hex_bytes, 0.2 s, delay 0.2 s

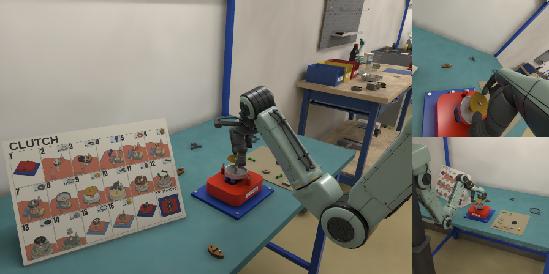R 112 454 891, 3 100 4, -8 -3 100, 31, tips 21 22 131, 21 91 133, 8 54 78, -14 50 70. Base. Camera 587, 1 39 92, 100 -3 0

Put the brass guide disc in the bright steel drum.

7FD7F38AD800800800DCA800800800800800800800800800800800800800800800
